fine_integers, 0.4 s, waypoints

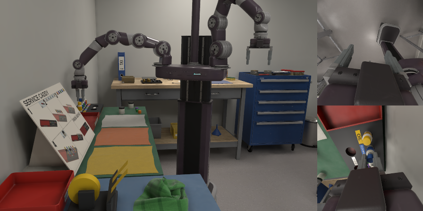R 327 -647 97, 0 0 -100, 46 -89 0, 20. L 202 403 355, 0 1 -100, -1 -100 -1, 94. Base. Camera 1664 392 431, -91 -34 -22, -35 94 1
32657,-64737,9695,-30492,-7436,49,1999,20173,40253,35491,-31340,139,41,9400,0,0,0

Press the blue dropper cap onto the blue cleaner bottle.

32670,-64721,8909,-30508,-7440,41,8,20184,40258,35486,-31344,139,42,9400,1,-11,2
